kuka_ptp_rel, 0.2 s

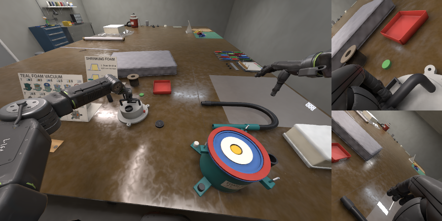R joints 139 75 -120 105 89 -54 21, 547 -345 353, 25 5 -97, 95 20 26, 81, tips 13 -10 103, 18 89 104, 3 90 105, -11 90 102, -24 88 86. L joints 88 42 -96 67 74 -49 31, 692 286 122, 0 0 -100, -100 3 0, 2, tips 15 -31 104, 18 -46 106, 4 -45 106, -10 -48 101, -23 -44 91. Torso joints 753. Base. Head 5 43. Camera 139 7 568, 73 6 -69, 8 -100 0

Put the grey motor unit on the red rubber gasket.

R: PTP_REL {A1 -0.14, A2 0.15, A3 -0.12, A4 0.22, A5 -0.26, A6 0.22, A7 0.13}
L: PTP_REL {A1 2.11, A2 0.33, A3 0.71, A4 0.50, A5 1.12, A6 -2.46, A7 -0.85}
L: GRIP(0.0)
L: SET_little({little_x 1.2, little_y 1.6, little_z -0.7})
SET_torso({t1 2.1})
